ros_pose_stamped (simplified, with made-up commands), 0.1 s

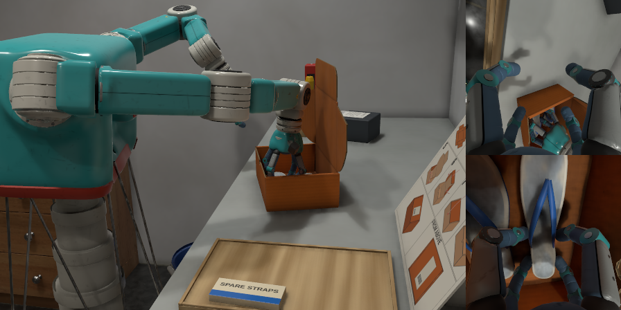R 492 41 21, -14 -1 -99, -73 68 10, 48, tips 0 -32 121, 29 0 120, 0 29 121, -29 0 121. L 434 250 144, 55 1 -84, 57 73 38, 79, tips 0 46 123, 47 0 123, 0 -47 123, -46 0 123. Base. Camera 354 -1105 447, 2 96 -30, 100 -3 -4
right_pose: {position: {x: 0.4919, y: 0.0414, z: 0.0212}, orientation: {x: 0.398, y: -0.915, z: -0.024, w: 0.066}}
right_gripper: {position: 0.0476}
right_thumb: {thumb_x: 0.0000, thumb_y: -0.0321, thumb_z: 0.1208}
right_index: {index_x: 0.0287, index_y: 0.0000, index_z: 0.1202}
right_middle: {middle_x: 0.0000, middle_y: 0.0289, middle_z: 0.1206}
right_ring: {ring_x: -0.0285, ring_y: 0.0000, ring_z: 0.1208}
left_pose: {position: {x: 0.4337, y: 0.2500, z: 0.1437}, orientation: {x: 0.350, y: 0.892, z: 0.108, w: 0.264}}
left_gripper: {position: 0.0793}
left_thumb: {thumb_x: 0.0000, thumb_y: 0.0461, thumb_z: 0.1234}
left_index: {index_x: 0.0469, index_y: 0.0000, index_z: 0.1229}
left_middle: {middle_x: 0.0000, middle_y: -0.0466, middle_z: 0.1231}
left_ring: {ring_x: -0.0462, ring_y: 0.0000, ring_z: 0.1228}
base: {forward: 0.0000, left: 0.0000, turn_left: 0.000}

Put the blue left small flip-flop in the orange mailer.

right_pose: {position: {x: 0.4918, y: 0.0416, z: 0.0216}, orientation: {x: 0.398, y: -0.915, z: -0.024, w: 0.065}}
right_gripper: {position: 0.0488}
right_thumb: {thumb_x: 0.0000, thumb_y: -0.0336, thumb_z: 0.1209}
right_index: {index_x: 0.0302, index_y: 0.0000, index_z: 0.1202}
right_middle: {middle_x: 0.0000, middle_y: 0.0306, middle_z: 0.1207}
right_ring: {ring_x: -0.0302, ring_y: 0.0000, ring_z: 0.1208}
left_gripper: {position: 0.0795}
left_thumb: {thumb_x: 0.0000, thumb_y: 0.0464, thumb_z: 0.1234}
left_index: {index_x: 0.0467, index_y: 0.0000, index_z: 0.1237}
left_middle: {middle_x: 0.0000, middle_y: -0.0474, middle_z: 0.1230}
left_ring: {ring_x: -0.0465, ring_y: 0.0000, ring_z: 0.1228}
